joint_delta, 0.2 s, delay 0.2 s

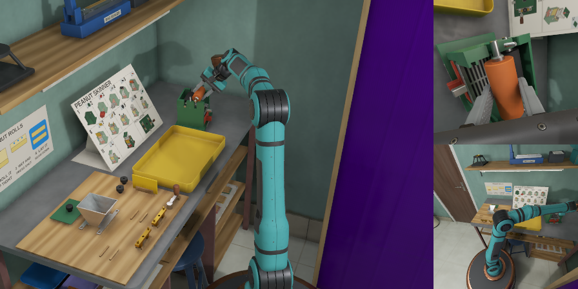R joints -13 13 88 41 67 9, 797 308 148, 10 64 -76, 12 75 65, 39. Base. Camera -1182 163 1146, 84 3 -54, 5 -100 2

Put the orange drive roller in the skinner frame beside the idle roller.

R500504525509478478461 B500500500
